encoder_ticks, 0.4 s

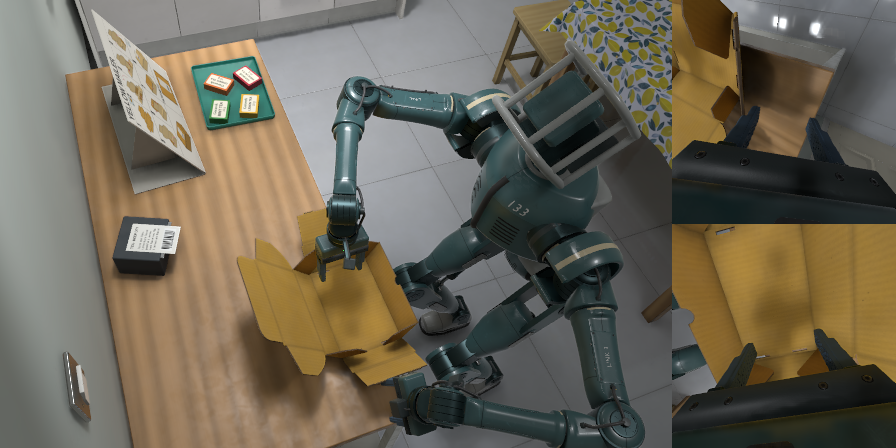R joints 103 20 -100 89 -75 78 -25, 477 -22 883, 1 13 -99, 100 3 1, 81. L joints 89 71 -87 101 -74 70 -153, 480 297 871, 20 -42 -89, 6 91 -42, 65. Torso joints 272. Base. Camera 795 597 2120, -24 -50 -83, -94 34 6
3219,2279,913,3062,1192,2934,1762,81,3056,2858,1062,3199,1209,2839,302,65,272,0,0,2048

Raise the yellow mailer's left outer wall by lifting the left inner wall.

3266,2329,903,3097,1195,3020,1746,104,3055,2858,1061,3199,1208,2838,304,65,272,0,0,2048
